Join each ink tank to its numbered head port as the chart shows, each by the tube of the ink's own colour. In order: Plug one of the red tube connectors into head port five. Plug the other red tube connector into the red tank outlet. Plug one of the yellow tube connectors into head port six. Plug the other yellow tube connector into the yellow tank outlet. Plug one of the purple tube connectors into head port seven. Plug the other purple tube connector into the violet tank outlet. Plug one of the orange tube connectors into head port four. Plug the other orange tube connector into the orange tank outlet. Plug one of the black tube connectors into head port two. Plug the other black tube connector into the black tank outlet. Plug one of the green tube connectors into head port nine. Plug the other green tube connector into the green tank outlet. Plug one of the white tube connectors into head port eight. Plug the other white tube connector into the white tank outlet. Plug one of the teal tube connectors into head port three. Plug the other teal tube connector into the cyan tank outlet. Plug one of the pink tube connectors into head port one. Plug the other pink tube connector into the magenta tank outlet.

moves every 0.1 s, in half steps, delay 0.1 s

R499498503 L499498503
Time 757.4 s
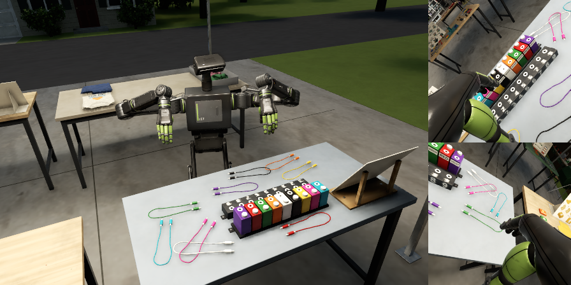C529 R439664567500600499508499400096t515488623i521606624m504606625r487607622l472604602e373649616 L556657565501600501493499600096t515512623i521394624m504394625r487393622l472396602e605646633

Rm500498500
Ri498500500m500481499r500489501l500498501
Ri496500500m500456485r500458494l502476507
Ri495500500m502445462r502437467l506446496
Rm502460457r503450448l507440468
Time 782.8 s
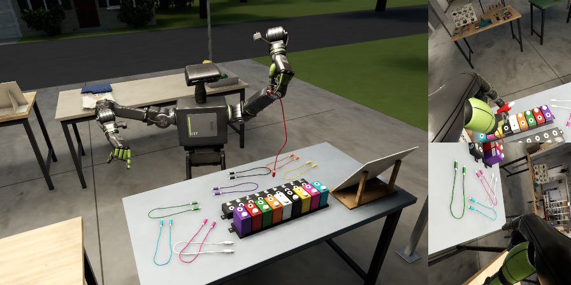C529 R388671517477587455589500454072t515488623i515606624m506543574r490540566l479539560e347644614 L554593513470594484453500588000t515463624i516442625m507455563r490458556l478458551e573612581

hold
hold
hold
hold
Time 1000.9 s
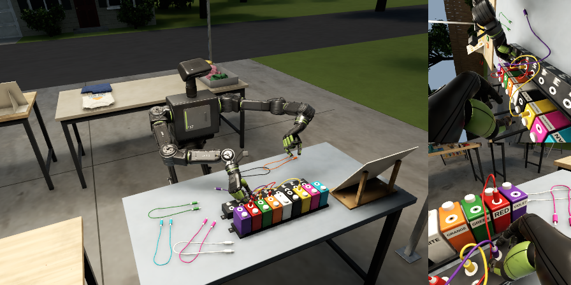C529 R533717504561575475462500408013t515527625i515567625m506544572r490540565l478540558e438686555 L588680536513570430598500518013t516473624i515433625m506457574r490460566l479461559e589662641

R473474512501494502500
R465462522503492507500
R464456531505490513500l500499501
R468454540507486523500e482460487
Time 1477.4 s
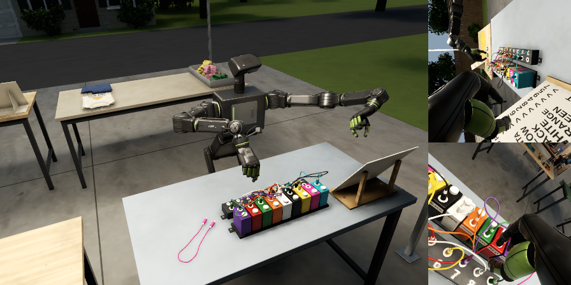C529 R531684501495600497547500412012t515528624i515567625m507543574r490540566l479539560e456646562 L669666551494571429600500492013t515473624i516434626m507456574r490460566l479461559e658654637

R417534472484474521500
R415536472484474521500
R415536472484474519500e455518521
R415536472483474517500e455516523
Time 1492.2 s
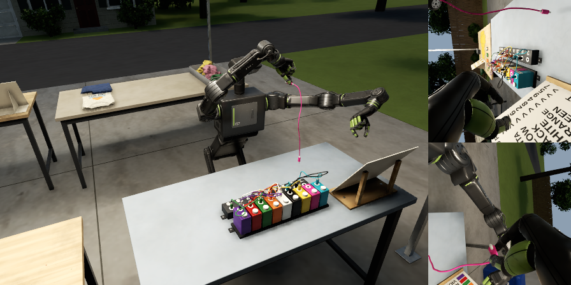C529 R590609596551582473546500589001t516535625i516556626m507545564r490542557l478542552e499612577 L669666551494571429600500492013t515473624i516434625m507456574r490460566l479461559e657655637

hold
hold
hold
hold
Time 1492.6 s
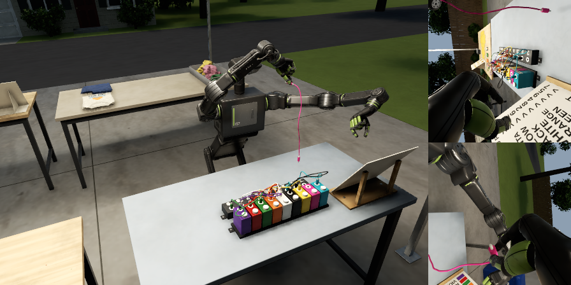C529 R590609596551582473546500589001t516535625i516556626m507545564r490543557l478542552e499612577 L669666551494571429600500492013t515473624i516434625m507456574r490460566l479461559e657655637

hold
Rt501508497i501493498m500500501
hold
hold
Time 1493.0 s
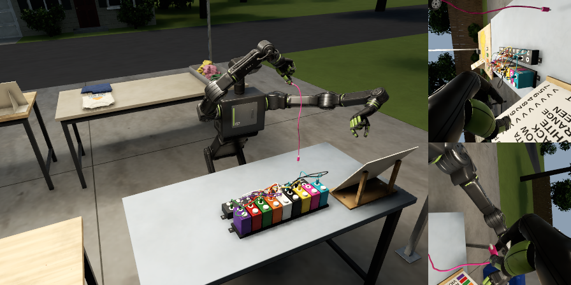C529 R590609596551582473546500589001t516535624i516557626m507545564r490542557l478542552e499612577 L669666551494571429600500492013t515473624i516434626m507456574r490460566l479461559e657655637

hold
hold
hold
hold
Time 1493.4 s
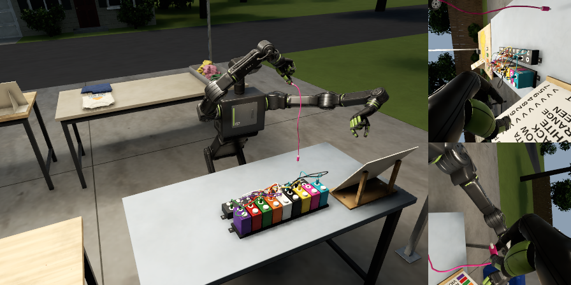C529 R590609596551582473546500589001t516535624i516557626m507545565r490542557l478542552e499612577 L669666551494571429600500492013t515473624i516434626m507456574r490460566l479461559e657655637

hold
hold
hold
hold
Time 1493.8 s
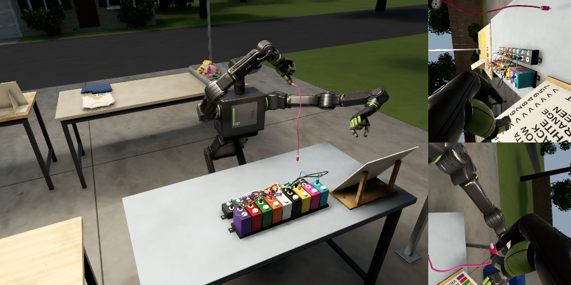C529 R590609596551582473546500589001t516535624i516557626m507545565r490542557l478542552e499612577 L669666551494571429600500492013t515473624i516434625m507456574r490460566l479461559e657655637

hold
hold
R487522500500498500500
R478546500500496500500
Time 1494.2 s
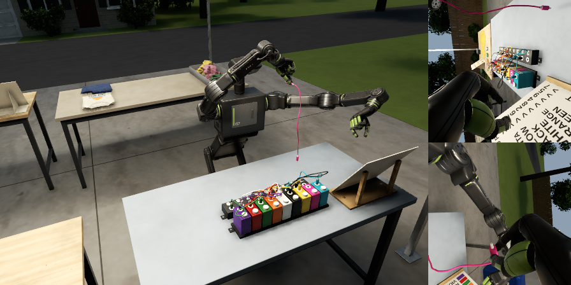C529 R590609596551582473546500589001t516535624i516557626m507545565r490542557l478542552e499612577 L669666551494571429600500492013t515473624i516434626m507456574r490460566l479461559e657655637

R465564492500492500500
R453574488500490500500e450548457
R437570479500488500500i502491497e438552459
R424558473502486499500t501509497i502489496m500500499r500500499e433558463
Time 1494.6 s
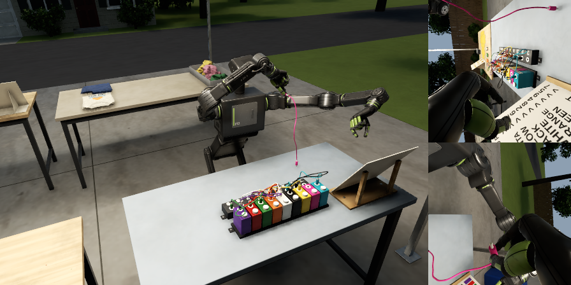C529 R582625594552582476541501591001t516535624i516557626m507545565r490543557l478542552e490621569 L669666550494571430600500492013t515473624i516434626m507456574r490460566l479461559e657655637

R420550468502486499500t501511497i502487496e433560470
R416548465500486500500t501513496i502487495l500500499e431560477
R416548465500486500500t501514495i502485494m500500499r500501499e432560483
R416546465500486500500t502516495i503484494e434556491
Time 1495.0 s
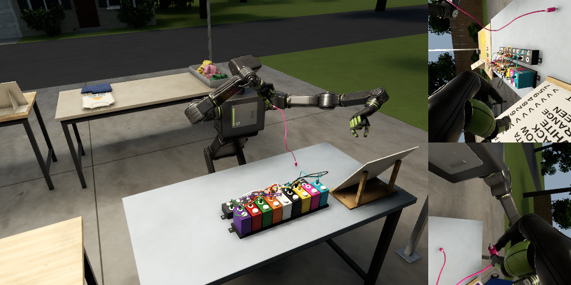C529 R565636586556581482531500595000t516535624i516556626m507545564r490542557l478542551e474634562 L669666551494571429600500492013t515473624i516434626m507456574r490460566l479461559e657655637

R418548463500486500500t501513496e437556496
R419550462500486500500e434560501
R424554462500486500500t499500501i499501501m499499511r500497510l501498509e438558506
R427560459500486500500t499501501i499500501e444554510
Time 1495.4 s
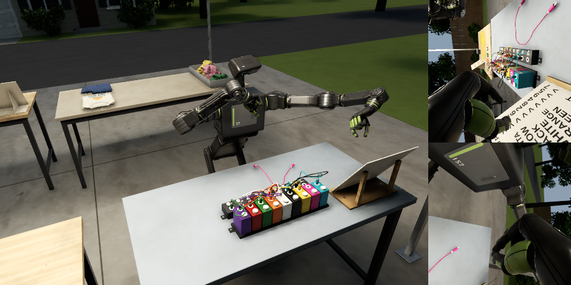C529 R548647578558581488521500598000t516540623i518550624m507545563r490543556l478541551e459647561 L669666551494571429600500492013t515473624i516434625m507456574r490460566l479461559e657655637

R434564456501486502500t499502501e451552512
R441568456501486502500t500504500l500500502e458546514
R457554465500490500500t500505498i500494498e472536511
Rt500505498m500500497r500500497l500500498
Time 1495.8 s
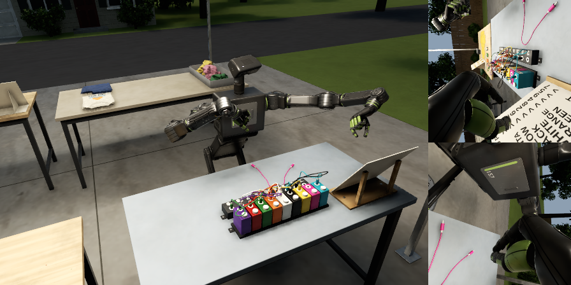C529 R535662569559580494511500599000t515540625i517552626m506544574r490540566l479539560e447658564 L669666551494571429600500492013t515473624i516434626m507456574r490460566l479461559e657655637

R496502500i501494498
Rm500500497r500500497l501500497
R499498503500500500500m500500497r500501498
Rr500501498l500501498
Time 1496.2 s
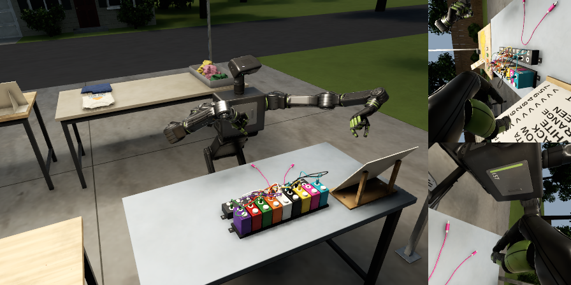C529 R534663568559580494510500599000t515540624i517551625m506544571r490540563l479539557e446660564 L669666551494571429600500492013t515473624i516434625m507456574r490460566l479461559e657655637

Rr500501498
hold
Rt501504499i501496499l500500499
hold
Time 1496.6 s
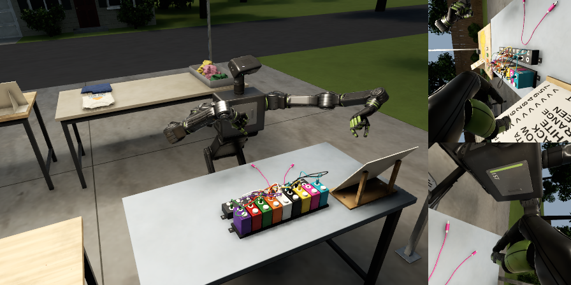C529 R534663568559580494510500600000t515540624i517551625m506544569r490541561l478540555e446660564 L669666551494571429600500492013t515473624i516434625m507456574r490460566l479461559e657655637

hold
R498494501 L496494501
R498484501t500504498e502486499 L496482501e499484496
R498468501e500470500 L499466503e499468496
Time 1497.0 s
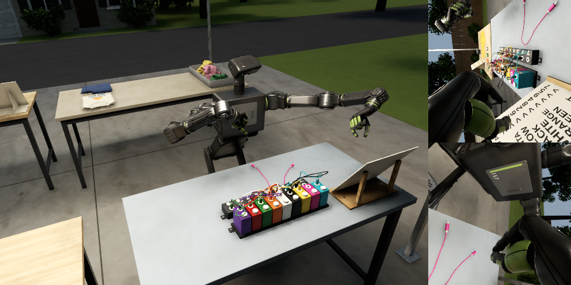C529 R534663568559580494510500600000t515540624i517551626m506544569r490541561l478540555e446660564 L669665551494571430600500492013t515473624i516434626m507456574r490460566l479461559e657655637

R497454503e500458500 L499452503e499456496
R497446503e502452499 L496446501e496450495
R498450501e504456499 L496448501e496452495
R498454501e504458499 L497452503e498456494
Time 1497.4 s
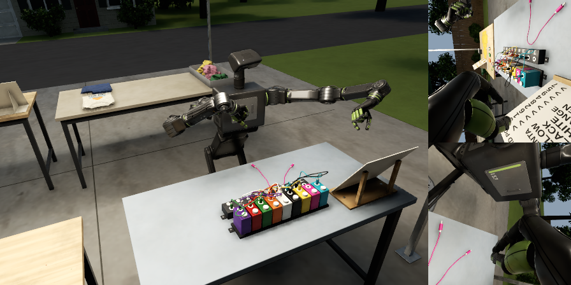C529 R534652568559580494510500600000t515539624i517551625m506544569r490541561l478540555e446652564 L669655550494571429600500492013t515473624i516434626m507456574r490460566l479461559e657646636

R499458503t500504499e502460499 L497458503e499460496
R497464503e500466500 L497464503e499466496
R497468503i500497499e500472500 L499468503e499468496
R496466501e502470499 L498466501e499466496
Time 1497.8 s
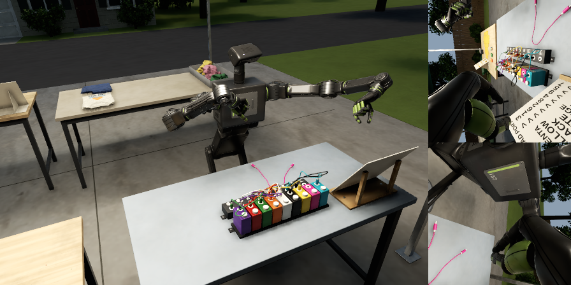C529 R534644568559580494510500599000t515539624i517550625m506544569r490541561l478540555e446643564 L669647551494571430600500492013t515473624i516434626m507456574r490460566l479461559e657637636

R498462501e500462500 L496460501e499462498
R499466503e498462501 L496464501e500464500
R497480503i501498499e496474501 L497478503e503476501
hold
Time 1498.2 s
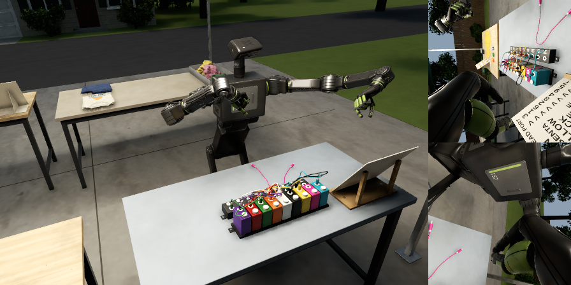C529 R534637568559580494510500600000t515539624i517550625m506544569r490541561l478540555e446635564 L669640550494571429600500492013t515473624i516434626m507456574r490460566l479461559e657629636

hold
Rt500504499i500501500r500500501l501500501
Ri500501500m500500501
Rr500500502
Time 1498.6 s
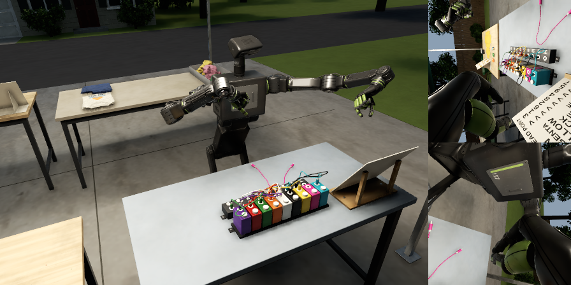C529 R534637568559580494510500599000t515538624i518549625m506544569r490541561l479540555e446634565 L669640551494571430600500492013t515473624i516434626m507456574r490460566l479461559e658629637

Rm500500502l500499501
Rt500504498
Rr500499501
Rl500500501
Rt500505498i500500499r500500499l501500500
R499500498500502500500m500500499l500501499 L495500504500498500500
R502514482499510498500m500500498r500501498 L486510508500486500500
R506530464499520496500 L475520514500476500500
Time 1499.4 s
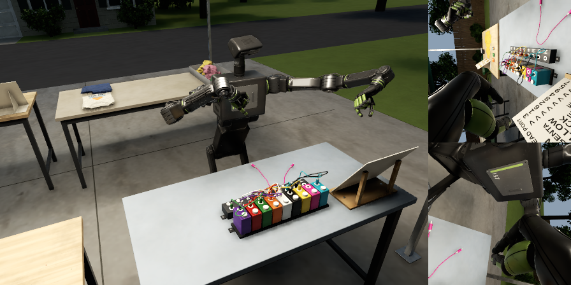C529 R534637567559580494511500599000t515538624i518549625m506544571r490541562l479540556e446634564 L669640551495571430600500493013t515473624i516434625m507456574r490460566l479461559e658629637

R509544450498528494500l500500499 L467524519500468500500
R510552441498532494500i500501500 L461526521500464500500
R511556434498536494500 L458530520500464500500
R513556433496536495500e485520510 L460532519498464501500
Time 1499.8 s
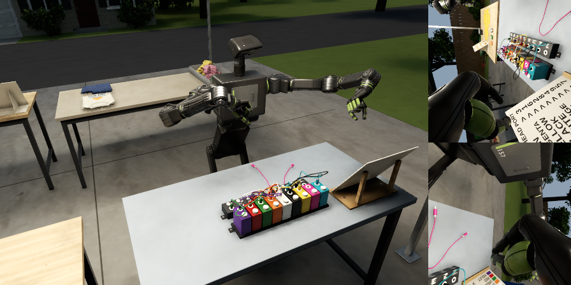C529 R536646556559578482529500596000t515538624i518549625m506544569r490541561l478540555e442639566 L663645554511571431599499516013t515473624i516434626m507456574r490460566l479461559e664636654

R512558431495536493500m500500499l501500500e486516509 L461532517498464501500
R513556433495536493500 L462532519500464500500
R514556435496536495500t500504499 L460532519500464500500
R515556432496536495500 L460530517498464501500
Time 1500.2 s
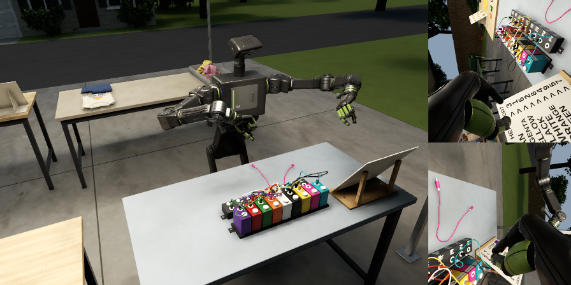C529 R539659540555575465554500584000t515538624i518549625m506544568r490541561l479540555e440643568 L656653558530571436591499542013t515473624i516434626m507456574r490460566l479461559e666638668

R515556432493538494500 L461532517501464502500
R516556434494536496500i500502500 L463532516501464502500
R515548443494532496500 L463532516500464500500
R512538453496526495500t500504498e512508493 L461532517500464500500e498502490
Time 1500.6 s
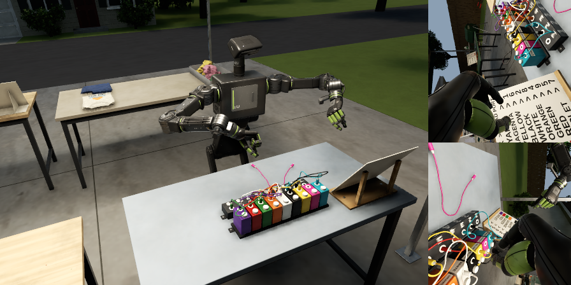C529 R542672524546572448575500567000t514537624i518549625m506544568r490541561l479540555e441648568 L648660562546571447576499565013t515473624i516434626m507456574r490460566l479461559e666639672

R505522473497516497500 L461532517500462500500e499504475
L463530516498462501500e501504468
R499498503i500502500e502502499 L463530516498462501500e498510454
L465530515500462500500
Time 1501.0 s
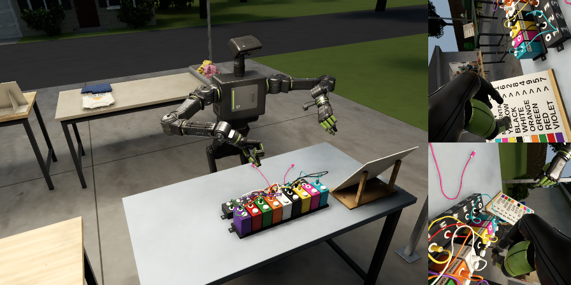C529 R544677517540571442582500557000t514537623i518549625m506544568r490541561l479540555e443649567 L641668565559571461556500583013t515473624i516434626m507456574r490460566l479461559e666639668

L464532513500462500500
Ri500502500 L464532513500462500500
Ri500502500 L465532515500464500500
Ri500502500 L465532515500464500500
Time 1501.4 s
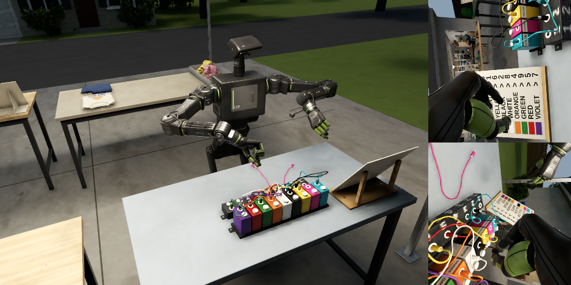C529 R544677517540570441582500557000t514537623i518549625m506544568r490541561l479540555e443649567 L634675569568571479530500595013t515473624i516434626m507456574r490460566l479461559e664644655

Ri500502500 L465532515500462500500
Ri500502500 L465530515500462500500
Ri500502500 L466532517502462499500
Ri500502500 L465534515503464501500e463510431
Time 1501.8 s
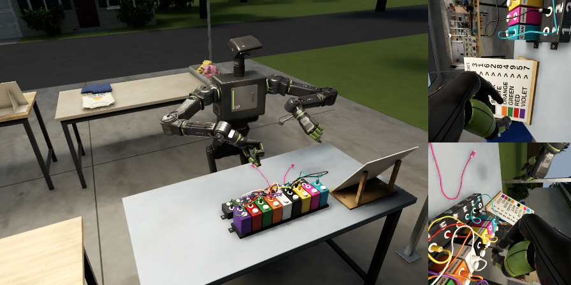C529 R544677517540570441582500557000t514538623i518549625m506544568r490541561l479540555e443649567 L627682573571571498502501600013t515473624i516434626m507456574r490460566l479461559e658650639

Ri500502500 L464532513501468502500e461446425
Ri500502500 L469526514500468500500e461404425
Ri500502500e502502499 L473524514500466500500e450408429
Ri500502500 L471528515500464500500e440432433
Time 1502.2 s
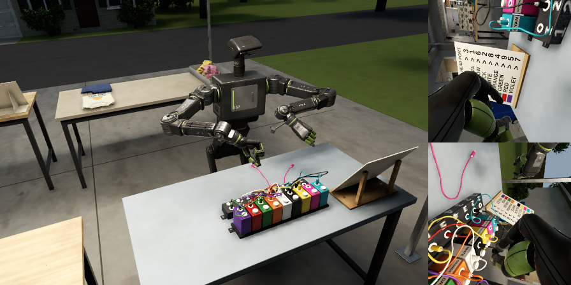C529 R544677517540570441582500557000t514538623i518549625m506544568r490541561l479540555e443649567 L620690576569571516477500597013t515473624i516434626m507456574r490460566l479461559e650641623

Ri500502500 L470530516501464502500e436452439
Ri500502500 L470532516501462502500e439470446
Ri500502500 L470532516498462501500e442488454
Ri500502500 L468534516500464500500e447502460
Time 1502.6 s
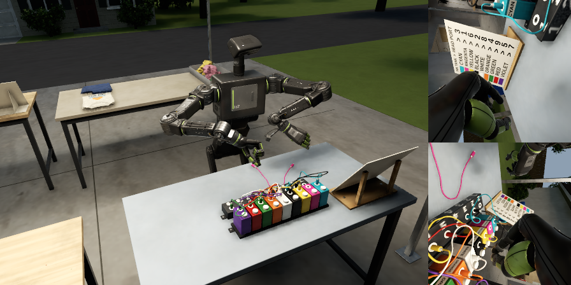C529 R544677517540570441582500557000t514538623i518549625m506544568r490541561l479540555e442649567 L613696580562570534452500588013t515473624i516434626m507456574r490460566l479461559e637629610

Ri500502500 L468530516501464502500e451506467
Ri500502500 L470530518499462503500e455510472
Ri500502500 L474540516500468500500e463518476
Ri500502500 L481552512500476500500e466530479
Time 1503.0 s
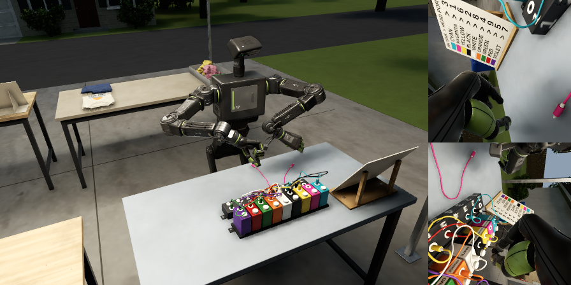C529 R544677517540570441582500557000t514538623i518549625m506544568r490541561l479540555e443650567 L606704584550571550429500570013t515473624i516434626m507456574r490460566l479461559e626631602

Ri500502500 L490558508500484500500
Ri500502500 L496558506
Ri500502500 L501540502
Ri500502500 L501518502
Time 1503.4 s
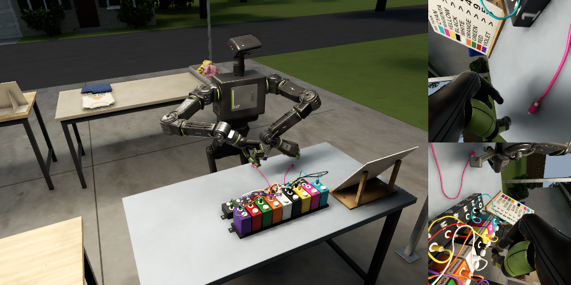C529 R544677517540570442582500557000t514538623i518549625m506544568r490541561l479540555e443649567 L603716586544570557421500561013t515473624i516434626m507456574r490460566l479461559e620639599

Ri500502500 L501502504499500503500
Ri500502500
Ri500502500
Ri500502500
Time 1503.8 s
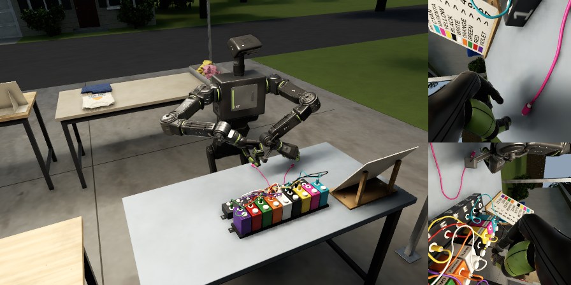C529 R544677517540570441582500557000t515538623i519549625m506544568r490541561l479540555e442649567 L603719586543571556421500561013t515473624i516434626m507456574r490460566l479461559e620640599

Ri500502500
R504498505i500502500 L503498503
R506498504i500502500
Ri500502500 L503498503
Ri500502500
